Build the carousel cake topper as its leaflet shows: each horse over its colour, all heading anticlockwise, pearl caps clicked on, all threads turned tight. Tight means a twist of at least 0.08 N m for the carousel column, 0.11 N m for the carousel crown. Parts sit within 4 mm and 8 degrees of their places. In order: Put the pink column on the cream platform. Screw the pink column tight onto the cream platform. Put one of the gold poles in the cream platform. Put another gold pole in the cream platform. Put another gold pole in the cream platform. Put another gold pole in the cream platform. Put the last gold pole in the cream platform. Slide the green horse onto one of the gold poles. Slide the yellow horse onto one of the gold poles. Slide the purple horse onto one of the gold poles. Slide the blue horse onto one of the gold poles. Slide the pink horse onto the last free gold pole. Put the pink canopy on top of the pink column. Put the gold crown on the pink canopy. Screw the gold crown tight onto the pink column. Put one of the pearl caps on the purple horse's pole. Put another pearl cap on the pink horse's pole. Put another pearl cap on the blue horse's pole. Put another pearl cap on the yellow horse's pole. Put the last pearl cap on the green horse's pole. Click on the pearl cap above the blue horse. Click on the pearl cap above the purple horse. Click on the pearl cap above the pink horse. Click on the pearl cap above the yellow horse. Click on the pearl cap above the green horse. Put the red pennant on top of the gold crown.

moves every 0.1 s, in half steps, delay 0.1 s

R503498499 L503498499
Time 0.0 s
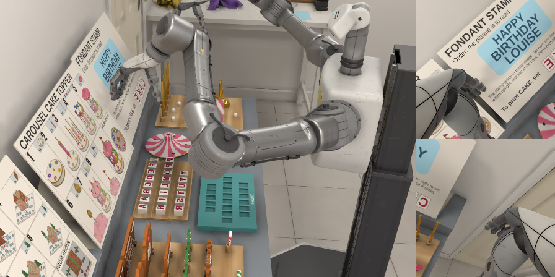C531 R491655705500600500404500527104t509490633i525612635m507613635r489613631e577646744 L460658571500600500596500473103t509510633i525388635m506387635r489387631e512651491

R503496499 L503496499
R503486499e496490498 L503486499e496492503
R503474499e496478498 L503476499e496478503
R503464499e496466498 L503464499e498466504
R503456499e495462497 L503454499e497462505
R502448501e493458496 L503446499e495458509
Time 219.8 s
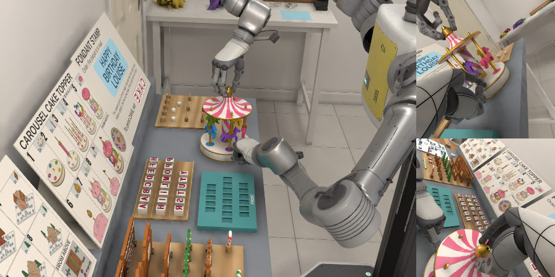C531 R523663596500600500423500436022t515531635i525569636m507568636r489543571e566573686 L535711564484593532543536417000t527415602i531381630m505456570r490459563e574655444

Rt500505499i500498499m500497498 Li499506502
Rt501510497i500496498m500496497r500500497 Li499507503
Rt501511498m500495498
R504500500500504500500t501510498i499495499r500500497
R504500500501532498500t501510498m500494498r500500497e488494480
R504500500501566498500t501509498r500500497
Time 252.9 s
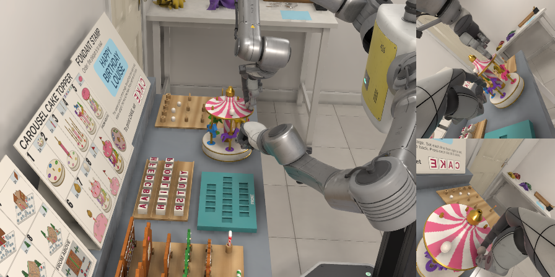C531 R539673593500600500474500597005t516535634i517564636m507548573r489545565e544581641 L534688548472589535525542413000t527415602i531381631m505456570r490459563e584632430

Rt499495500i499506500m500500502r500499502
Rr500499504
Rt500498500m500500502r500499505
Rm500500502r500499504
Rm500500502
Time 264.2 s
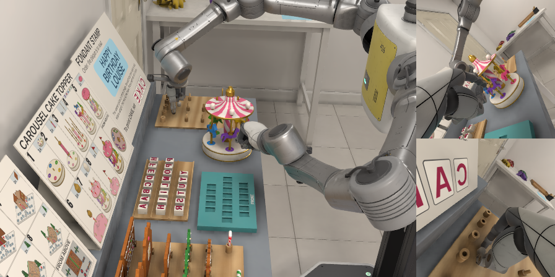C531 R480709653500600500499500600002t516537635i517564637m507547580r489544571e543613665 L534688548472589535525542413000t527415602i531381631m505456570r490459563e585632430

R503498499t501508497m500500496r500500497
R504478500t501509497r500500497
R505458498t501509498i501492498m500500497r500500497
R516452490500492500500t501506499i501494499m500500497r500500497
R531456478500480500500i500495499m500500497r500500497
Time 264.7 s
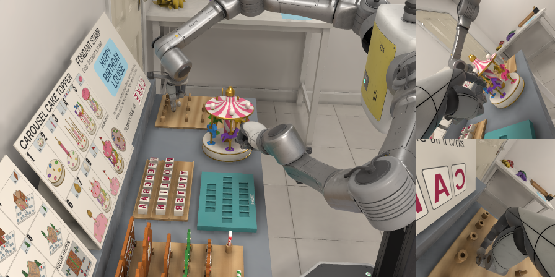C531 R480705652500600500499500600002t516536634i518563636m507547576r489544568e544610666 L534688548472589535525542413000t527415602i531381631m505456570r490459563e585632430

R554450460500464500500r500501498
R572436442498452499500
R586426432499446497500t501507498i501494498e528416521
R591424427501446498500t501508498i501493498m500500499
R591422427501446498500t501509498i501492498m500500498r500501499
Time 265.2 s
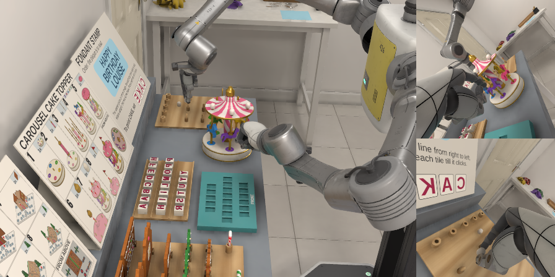C531 R494691641499600500467500595003t516536635i517563636m507547573r489545565e549593672 L534688548472589535525542413000t527415602i531381631m505456570r490459563e585632430

R589422426499444497500t501509497i501491497r500501498
R588424428499442497500m500500498
R592428425499438497500t501508498r500500498
R591440423501436498500m500501498
R588456424501438498500e518458491
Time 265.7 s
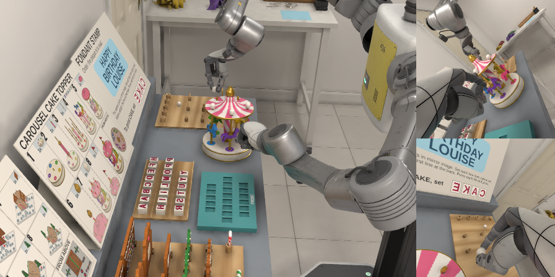C531 R519670621499600500422499562002t516536634i517562636m507548571r489546562e559573675 L534688548472589535525542413000t527415602i531381631m505456570r490459563e585632430

R571478435499454497500e505472480
R551494452499474497500
R526502475
Rt502507498i501495499m500499500
Rt502506498m500499502r500500502
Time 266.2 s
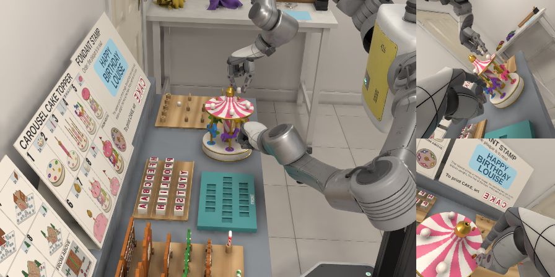C531 R532667608499600501408499538003t516536635i517562636m507549570r489545562e559569670 L534688548472589535525542413000t527415602i531381631m505456570r490459563e584632430

R504498502
Rm500500502r500499502
Rm500500502
hold
R501498498
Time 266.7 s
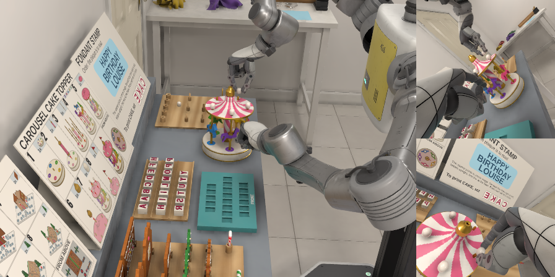C531 R532667608500600500408500538002t516537634i517564637m507548573r489545564e559569670 L534688548472589535525542413000t527415602i531381631m505456570r490459563e584632430

hold
hold
hold
R504510505
R504522506
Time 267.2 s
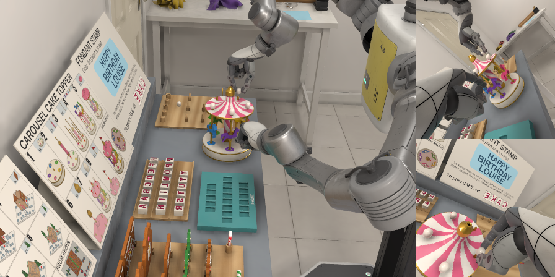C531 R532667608500600500408500538002t516537634i517564637m507548573r489544564e558569670 L534688548472589535525542413000t527415602i531381631m505456570r490459563e584632430

R504526506
R503520504
R504510502
hold
hold
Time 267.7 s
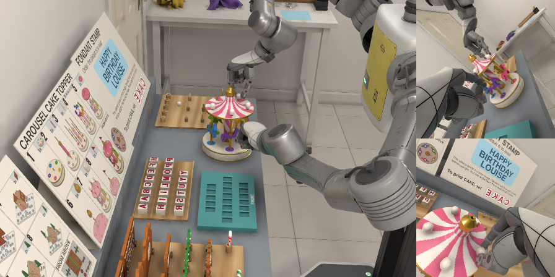C531 R532672608500600500408500539002t516537634i517564637m507548573r489544564e556572669 L534688548472589535525542413000t527415602i531381631m505456570r490459563e584632430

Rt501504499i500495498r500500501
Rt500501500i500498500
Rt500499500i500501500r500500499
Rr500500499
Rt500499500i500501500
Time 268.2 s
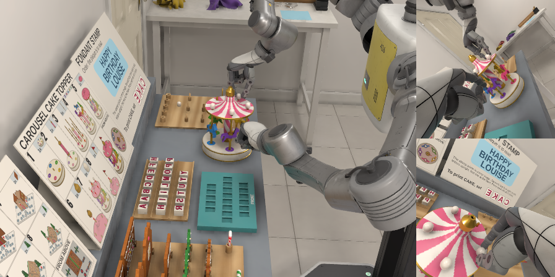C531 R532672608500600500408500538004t516536634i517565637m507548573r489544564e556572669 L534688548472589535525542413000t527415602i531381631m505456570r490459563e584632430

Rt500499500i500501500
Rt500497500i500503500
Rt499494500i499507499m500500502r500500502
Rr500499505
Ri499504499m500500502r500499506
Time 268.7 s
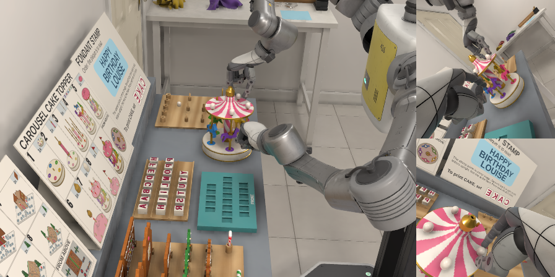C531 R532672608500600500408500538012t515531634i516570636m507548575r489544566e556572669 L534688548472589535525542413000t527415602i531381631m505456570r490459563e584632430

Rt500500499i500501500m500500502
Rt500501500i500499500m500500502
R502496501m500500502r500500501
R502476501m500500502r500500501
R500454504m499500502
R487452520498496499500
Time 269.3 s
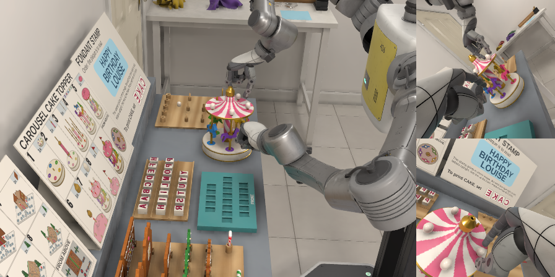C531 R532669608500600500408500538012t515531634i516571636m507548578r489543571e559569671 L534688548472589535525542413000t527415602i531381631m505456570r490459563e584632430

R473468540498492499500m500500502
R448494568500486500500
R430518590500482500500e545526583
R419538602500480500500e543538583
R418546604499482502500e536544570
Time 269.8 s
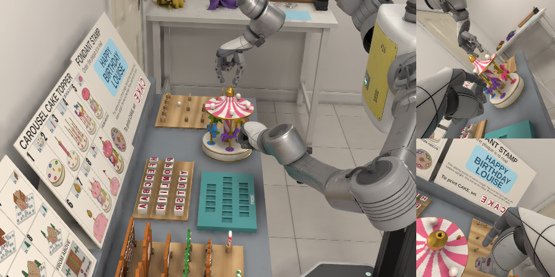C531 R520666622501600500404501528012t515531634i516571636m507547580r489543571e569572689 L534688548472589535525542413000t527415602i531381631m505456570r490459563e584632430

R421552603499482502500e527548557
R422556601499482502500e519548546
R422564600499482502500e508550533
R424570596498482504500
R427576591498482504500
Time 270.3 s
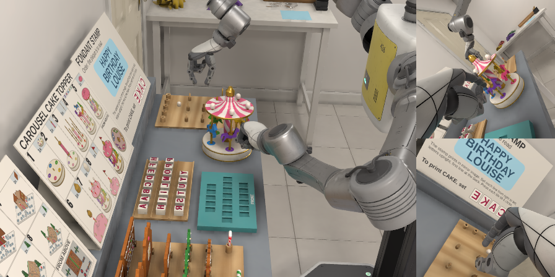C531 R499681648502600500401502512012t515531634i516571636m507547580r489543571e573584700 L535688548472589535525542413000t527415602i531381631m505456570r490459563e585632430

R435580584498482504500
R449580564501486503500
R465576547501490503500
R482566522
R493556510
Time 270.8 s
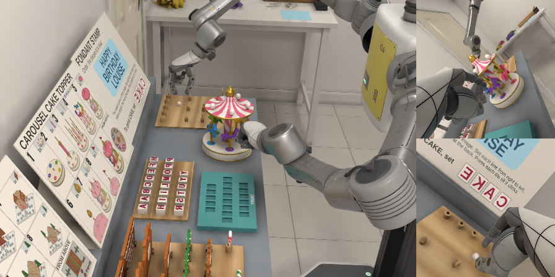C531 R485699664501600500400501500012t515531634i516571636m507547580r489543571e570596700 L534688549472589535525542413000t527415602i531381631m505456570r490459563e585632430

R500542500
R501532498
R502516496
hold
hold
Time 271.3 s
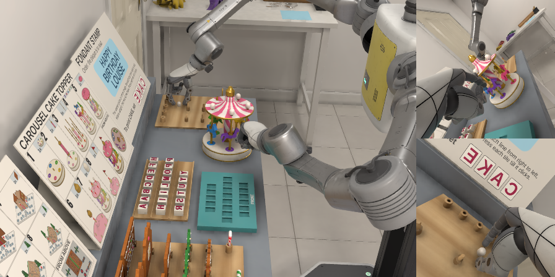C531 R484709665500600500400500500012t515531634i516570636m507547580r489543571e567603699 L534688549472589535525542413000t527415602i531381631m505456570r490459563e585632430

hold
R503500499
hold
R503502499
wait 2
Rt500503500i500496500
Rt501505500i501495500
Ri501494500
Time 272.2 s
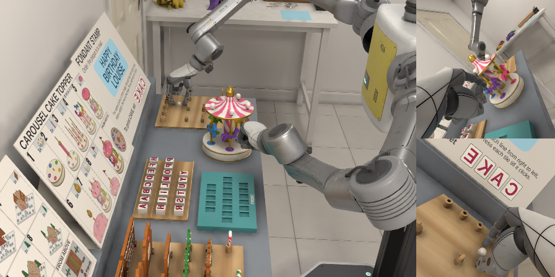C531 R484709665500600500400500500010t515532634i516570636m507547580r489543571e567603699 L534688549472589535525542413000t527415602i531381631m505456570r490459563e584632430

Rt501505500i501493500
Rt501504500i501493499
Rt501504500i501492499
Rt500502499i501494498
Rt500506498i501491497m500500498r500500498
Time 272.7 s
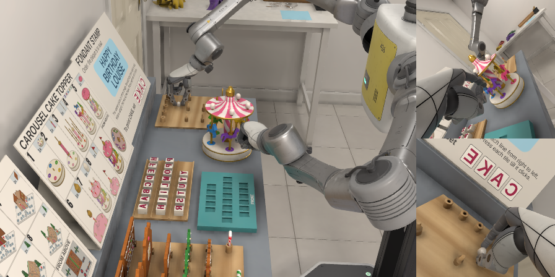C531 R484709665500600500400500500003t516537635i517565637m507547580r489543571e566603699 L534688548472589535525542413000t527415602i531381631m505456570r490459563e584632430

R504492500t501508497i502490497m500500496r500500497e496490494
R504468500t501509498i501492498r500500497
R507446490t501508498m500500497r500500497
R517438475500502500500t501507498m500500497r500500497
R533438449500504500500
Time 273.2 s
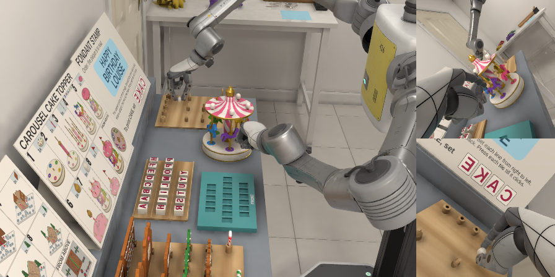C531 R485702664500600500400500500003t516537634i517564636m507548576r489544567e568598699 L534688549472589535525542413000t527415602i531381631m505456570r490459563e584632430

R547438425500506500500t501507498m500500497r500501497
R553436408500508500500
R556434403501510498500m500500497r500501497
R554432402501510498500
R553430404501508498500m500500497r500501498e483454462
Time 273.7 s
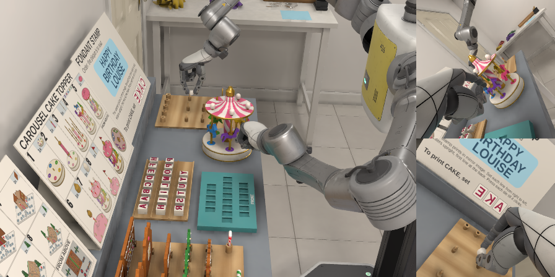C531 R498684641499600500400499507003t516536634i517563636m507548571r489545563e570586697 L534688548472589535525542413000t527415602i531381631m505456570r490459563e584632430

R553434404499508497500e478454455
R554438397499506497500e473458448
R553448397501504498500e466464440
R552456398e464468434
R545466411501502498500e466474438
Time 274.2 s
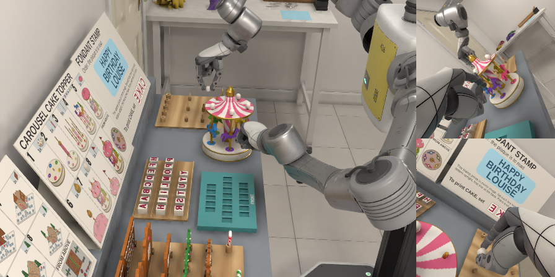C531 R511670616500600500401500512003t516536634i517563636m507548570r489546561e564575684 L534688548472589535525542413000t527415602i531381631m505456570r490459563e584632430

R535476435e475484452
R522486462e484492469
R510494485e492496485
hold
hold
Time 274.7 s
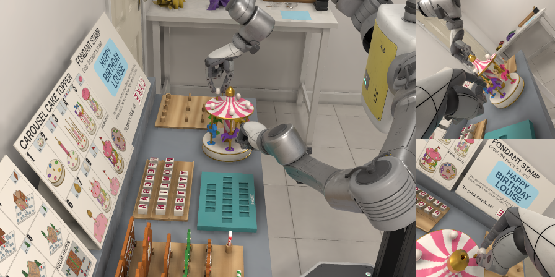C531 R516667607500600500401500513003t516536634i517563636m507548570r489546561e560572677 L534688548472589535525542413000t527415602i531381631m505456570r490459563e584632430

hold
R504498502
R504500502
R502510501
R502520501
R501524503499500502500
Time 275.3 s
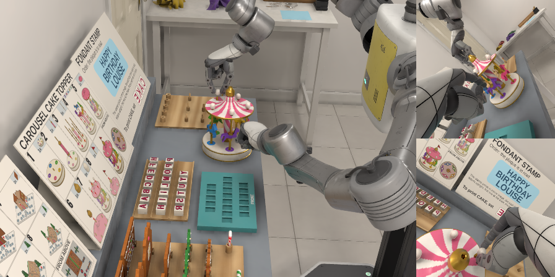C531 R516668607500600500401500513003t516536634i517563636m507548570r489546561e560573676 L535688548472589535525542413000t527415602i531381631m505456570r490459563e585632430

R504520502
R504512502
hold
hold
hold
hold
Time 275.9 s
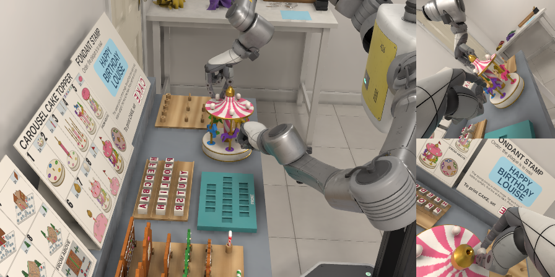C531 R516672607500600500401500513003t516536634i517563636m507548570r489546561e558575676 L534688548472589535525542413000t527415602i531381631m505456570r490459563e585632430

R501498503
hold
R503498504
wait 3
Rt501504499i501496499
Rt500499500i500499500
Ri500501500
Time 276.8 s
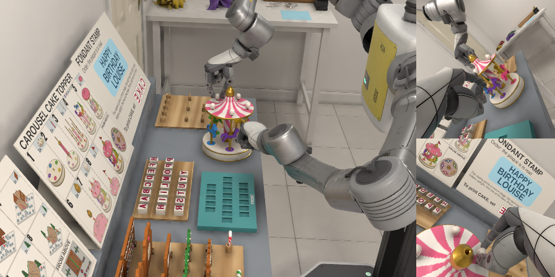C531 R516672607500600500401500513003t516536634i517564636m507548570r489546561e558575676 L534688548472589535525542413000t527415602i531381631m505456570r490459563e584632430

hold
Rt500499500i500501500
Ri500502500
Rt499495500i499506500m500500501
Rt499495500i499507499m500500502r500499505
Ri499505499m500497505r500498507
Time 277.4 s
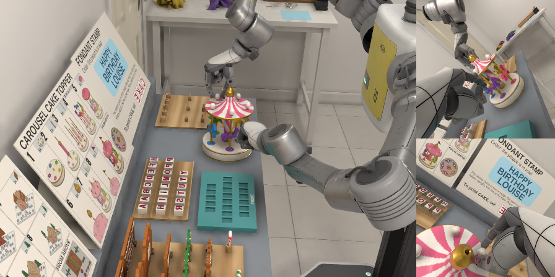C531 R516672607500600500401500513008t516533634i517567636m507548570r489546561e558575676 L534688548472589535525542413000t527415602i531381631m505456570r490459563e584632430

Rt500499500i500502500m499499507r500498507
Rt500501500r500499505
Ri500499500m500501504
R502490501r500500502
R502474501m500500503
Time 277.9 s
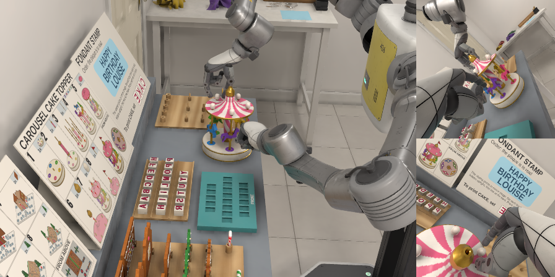C531 R516672607500600500401500513012t515530634i516572636m507547578r489543570e559575676 L534688548472589535525542413000t527415602i531381631m505456570r490459563e584632430

R504464502
R504464502
R503474504
R501486503
hold
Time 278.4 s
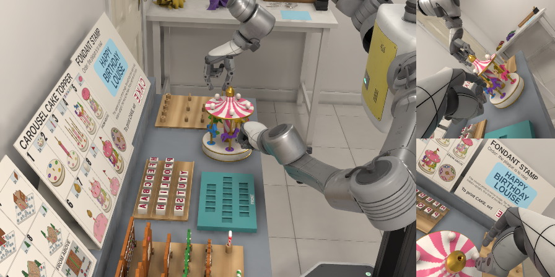C531 R516665607500600500401500513012t515531634i516571636m507546580r489543571e562571678 L535688548472589535525542413000t527415602i531381631m505456570r490459563e585632430

hold
hold
Rt500502500i500504500m500501501
Rt502513499i499525500m499501515r500499507
Rt508541491i500555491m497532549r498509536
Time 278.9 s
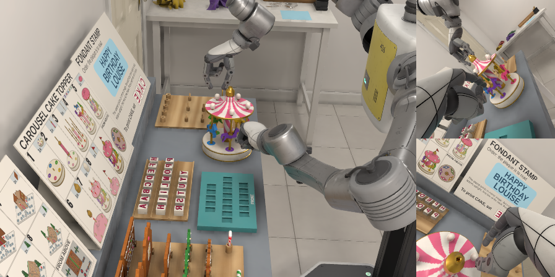C531 R515665607500600500401500513012t515532634i516573636m507547581r489543571e562571678 L534688548472589535525542413000t527415602i531381631m505456570r490459563e584632430

Rt513563474i506567477m496588548r495553557
Rt512557470i511553474m498609516r492601535
Rt508536475m501582485r492598500
Ri507511491r498558479
Rt501504496i502500501m501507494
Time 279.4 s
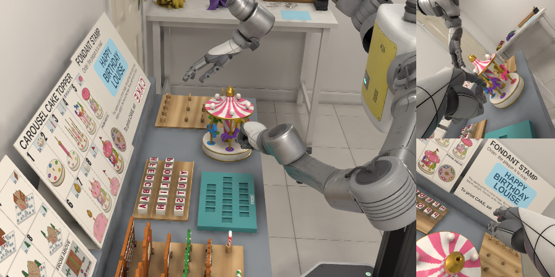C531 R515665607500600500401500513036t530602604i527651610m504659617r480647614e562571678 L534688548472589535525542413000t527415602i531381631m505456570r490459563e584632430

Rt499494501i495476518m499478513r502494504
Rt496478499i490441530m499427516r503451519
Rt494458490i492415522m501396482r506406498
Rt494454485i497426506m503417453r507408458
Ri501458499m502462453r505445447
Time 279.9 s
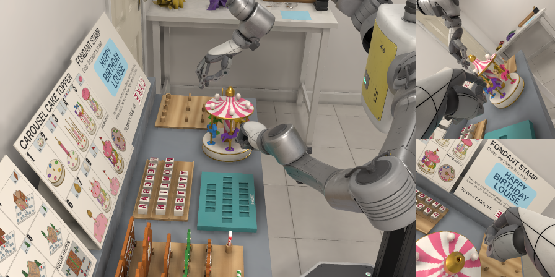C531 R515665607500600500401500513000t524562601i517574639m505555607r487557610e562571678 L534688548472589535525542413000t527415602i531381631m505456570r490459563e584632430

Rt499489488i501484497m501492478
Rt500494495i500497499m501498492
Ri500495499m500500495r500500494
R504494497499502502500i500497499m500500496r500501495
R502484492500506504500i501495499
